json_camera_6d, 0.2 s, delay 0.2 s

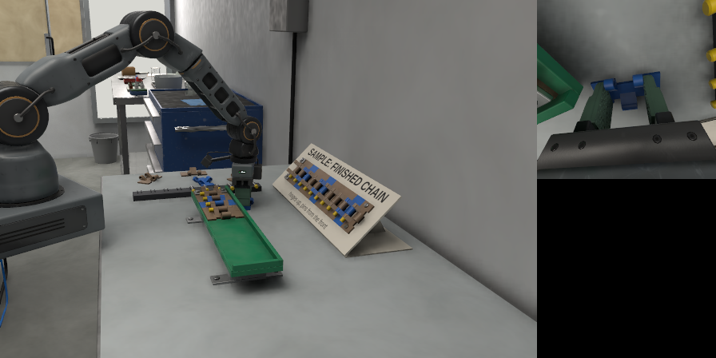R -67 51 1336, -3 96 29, 2 -29 96, 42. Base. Camera 459, 2 -96 -29
{"arm": {"position": [-0.067, 0.051, 1.336], "rotation": [-0.999, -0.033, 0.015, 0.024, -0.292, 0.956], "gripper": 0.042}, "base": [0.000, 0.000, 0.000]}

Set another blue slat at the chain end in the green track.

{"arm": {"position": [-0.069, 0.034, 1.293], "rotation": [-0.982, -0.080, 0.172, 0.187, -0.283, 0.941], "gripper": 0.032}, "base": [0.000, 0.000, 0.000]}
